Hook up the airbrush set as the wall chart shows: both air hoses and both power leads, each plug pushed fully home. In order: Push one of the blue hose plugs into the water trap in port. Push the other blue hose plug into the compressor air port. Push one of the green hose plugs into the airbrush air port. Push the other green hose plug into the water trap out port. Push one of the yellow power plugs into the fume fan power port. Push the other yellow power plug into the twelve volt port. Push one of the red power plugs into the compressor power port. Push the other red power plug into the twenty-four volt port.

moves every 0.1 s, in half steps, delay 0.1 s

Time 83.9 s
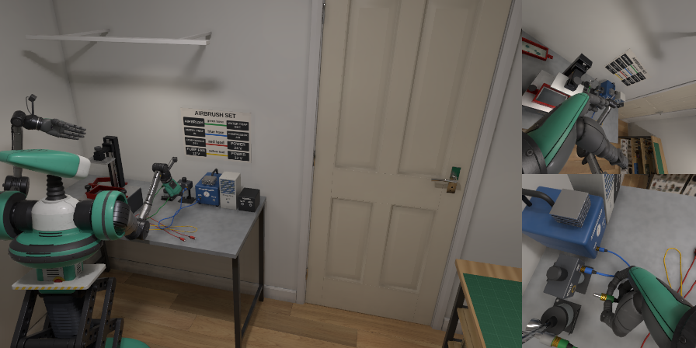C525 R383753723467575558580555474001t518534606i521556608m507545563r490543556l478542551e361749632 L296638660596516477485458411096t515512623i521394624m504394625r487393622l472396602e222702646

R505504510
R502500502502498500500
R502500502
hold
hold
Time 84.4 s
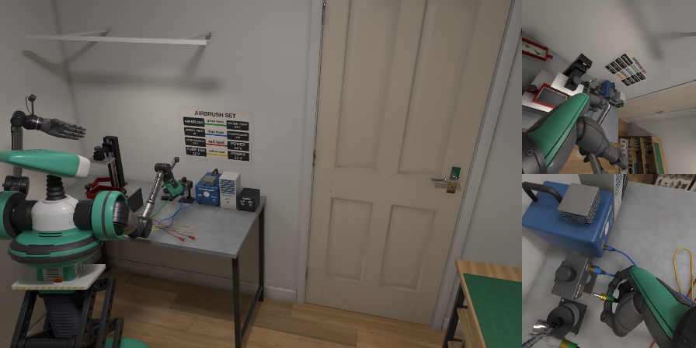C525 R384754725466574558579556475001t518534606i520556608m507545563r490543556l478542551e361749633 L295638659596516477485458411096t515512623i521394624m504394625r487393622l472396602e223703646

R503500506500500504500
R505500510499500508500
R505498512497500510500
R505498512497500510500
R505498514497500510500
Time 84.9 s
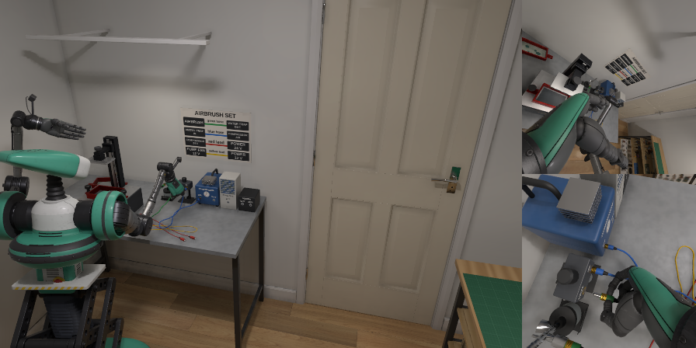C525 R384754726462572558575560474001t518534606i520556608m507545563r490543556l478542551e361747634 L295638659596516477485458411096t515512623i521394624m504394625r487393622l472396602e223703646

R505500514497500510500
R505498514499500510500
R507498513499500508500
R507498513
R507498513
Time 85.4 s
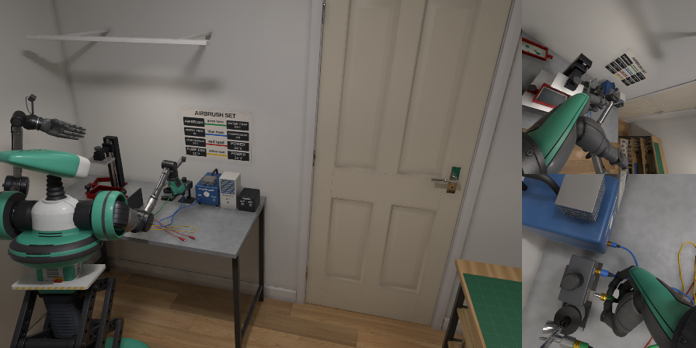C525 R384754729456570557569566471001t518534606i520556608m507545563r490543556l478542551e362743637 L295638659596516477485458411096t515512623i521394624m504394625r487393622l472396602e223703646

R508498515
R500500500500500500500
R500500496
hold
hold
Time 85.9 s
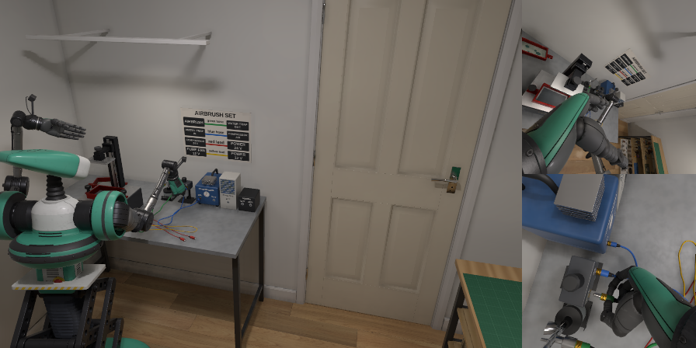C525 R384754729457570557569567470001t518534606i520556608m507545563r490543556l478542551e362742638 L295638659596516477485458411096t515512623i521394624m504394625r487393622l472396602e223703646

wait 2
R504498496
R501498488
R498498484
R499500486
R501500490
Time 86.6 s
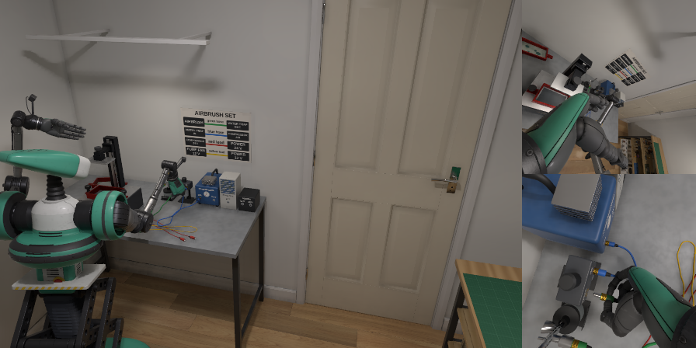C525 R384754727457570557569567471001t518534606i520556608m507545563r490543556l478542551e361744636 L295638660596516477485458411096t515512623i521394624m504394625r487393622l472396602e223703646

R502500496500498500500
hold
hold
R497502490
R496502484
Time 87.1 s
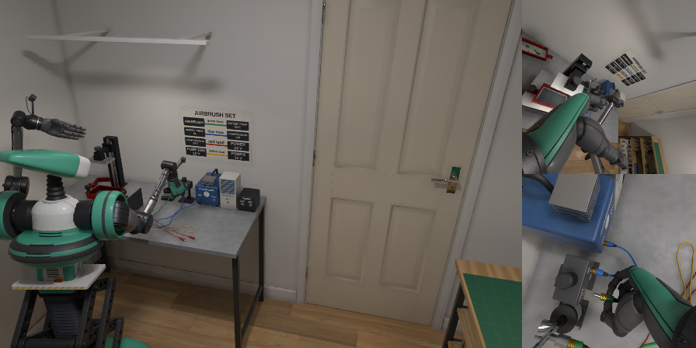C525 R384754726456570557569566472001t518534606i521556608m507545563r490543556l478542551e361745636 L295638660596516477485458411096t515512623i521394624m504394625r487393622l472396602e223703646

R494502480
R494500484
R497500490
hold
hold
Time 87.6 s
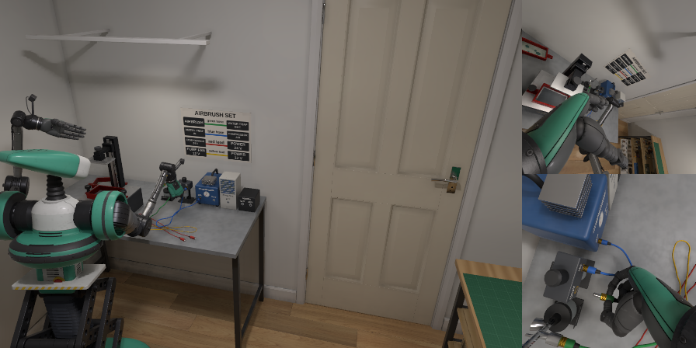C525 R383754723456570557569566472001t518534606i521556608m507545563r490543556l478542551e360747634 L295638660596516477485458411096t515512623i521394624m504394625r487393622l472396602e223703646

hold
R500498502
R501498506
R503498508
R503498510
R503498510
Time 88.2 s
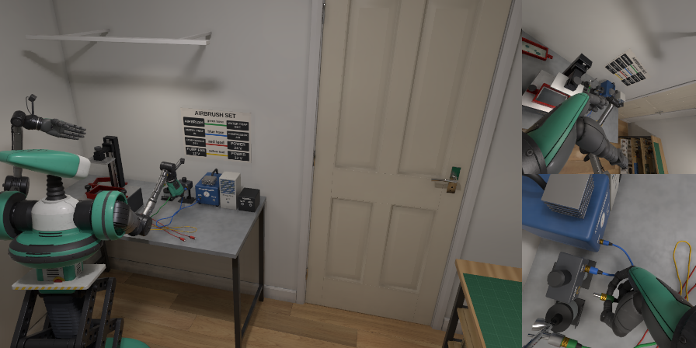C525 R383754724456570557569566472001t518534606i521556608m507545563r490543556l478542551e360747635 L295638660596516477485458411096t515512623i521394624m504394625r487393622l472396602e223703646

R503498510
R503496510
R503498510
R503498510
R503498510
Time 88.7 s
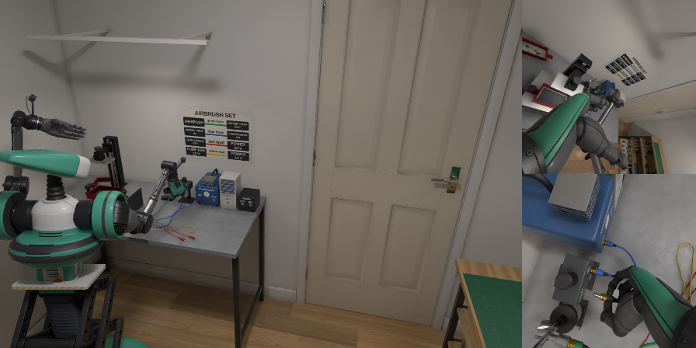C525 R384754726456570556569566471001t518534606i520556608m507545563r490543556l478542551e361745636 L295638660596516477485458411096t515512623i521394624m504394625r487393622l472396602e223703646

R501496512
R503496512
R503496512
R503496512
R500498496
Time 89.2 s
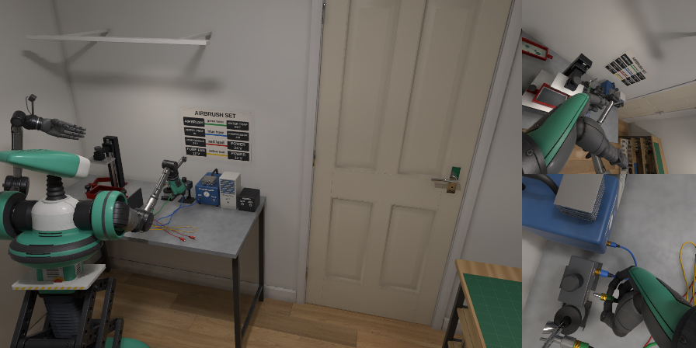C525 R384754729456570557569567471001t518534606i520556608m507545563r490543556l478542551e362743638 L295638659596516477485458411096t515512623i521394624m504394625r487393622l472396602e223703646

hold
hold
R500498502
hold
hold
R499496492
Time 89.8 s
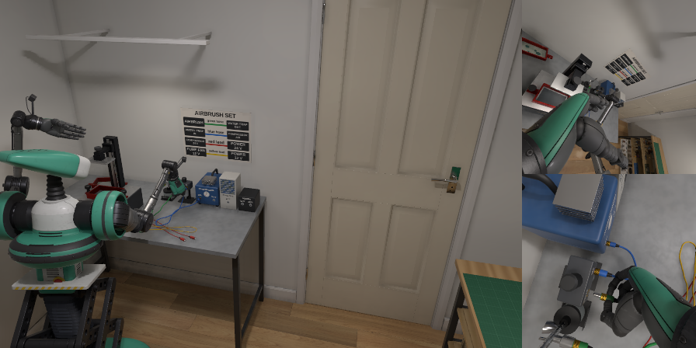C525 R384754728456570557569567471001t518534606i520556608m507545563r490543556l478542551e361743637 L295638660596516477485458411096t515512623i521394624m504394625r487393622l472396602e223703646

R496496482
R494498478
R494498480
hold
R499500494
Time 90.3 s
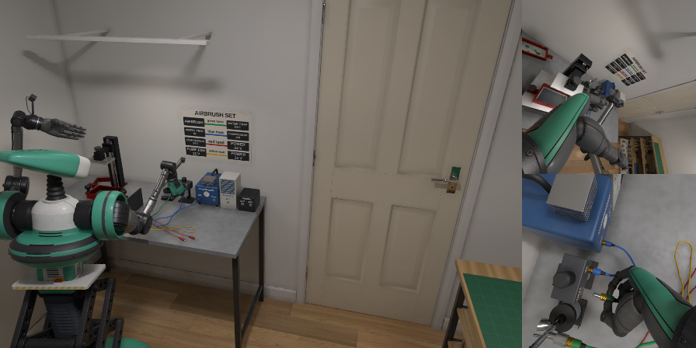C525 R383753725456570557569567472001t518534606i521556608m507545563r490543556l478542551e360746635 L295638660596516477485458411096t515512623i521394624m504394625r487393622l472396602e223703646

R500500498
hold
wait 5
R500498502
R501498506
R501500510
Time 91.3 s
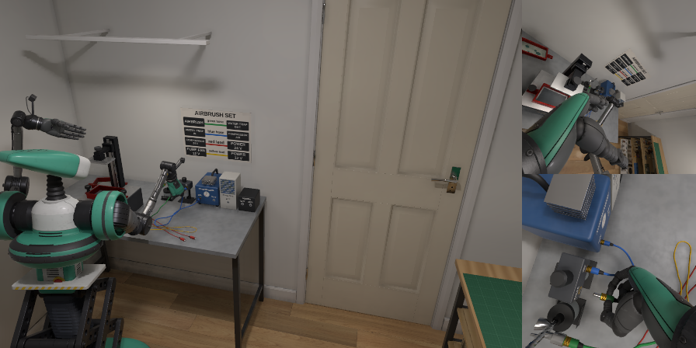C525 R383753724456570557569566472001t518534606i521556608m507545563r490543556l478542551e360746635 L295638660596516477485458411096t515512623i521394624m504394625r487393622l472396602e223703646

R503500512
R503500510
R503500510
R503500512
R503498512
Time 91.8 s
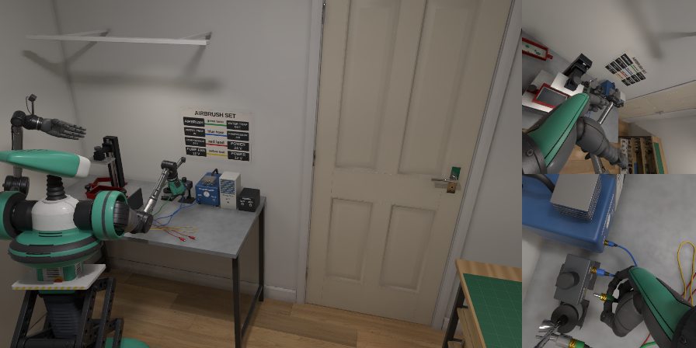C525 R384754727456570556569566471001t518534606i520556608m507545563r490543556l478542551e361744637 L295638660596516477485458411096t515512623i521394624m504394625r487393622l472396602e223703646

R503498512
R503498512
R503498512
R500500498500500500500
hold
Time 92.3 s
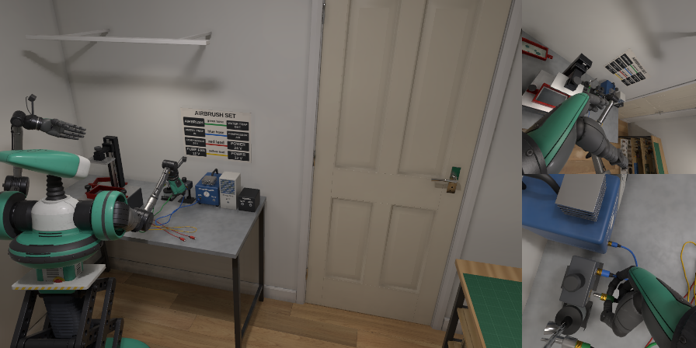C525 R384754729456570557569567471001t518534606i520556608m507545563r490543556l478542551e362742638 L295638659596516477485458411096t515512623i521394624m504394625r487393622l472396602e223703646

R500498498
R500498502
hold
hold
R497498494502496498500
R497498486
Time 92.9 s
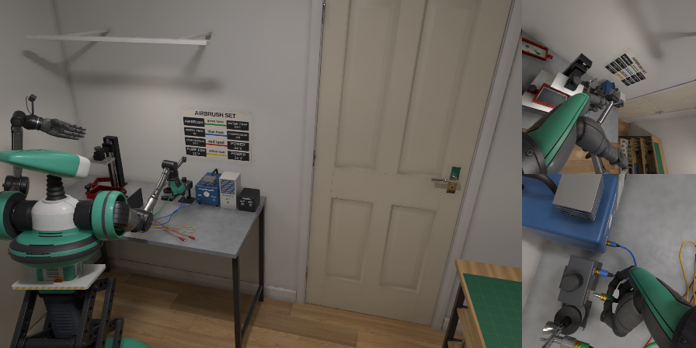C525 R384754729456570557568567471001t518534606i520556608m507545563r490543556l478542551e361743638 L295638659596516477485458411096t515512623i521394624m504394625r487393622l472396602e223703646

R496498484
R496498484
R497500490
hold
R500500500498500500500
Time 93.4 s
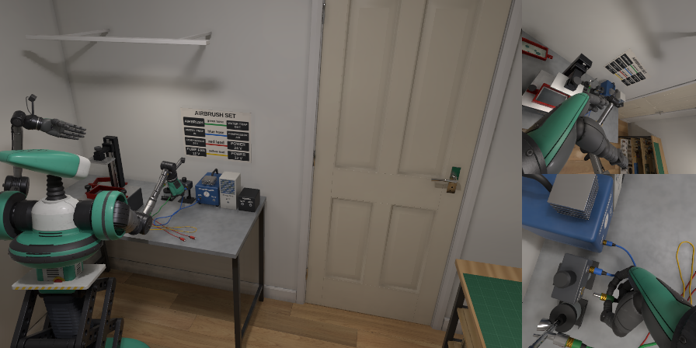C525 R383754726456569557569566472001t518534606i521556608m507545563r490543556l478542551e360745636 L295638660596516477485458411096t515512623i521394624m504394625r487393622l472396602e223703646

hold
hold
R500500496
R497500486
R494500476
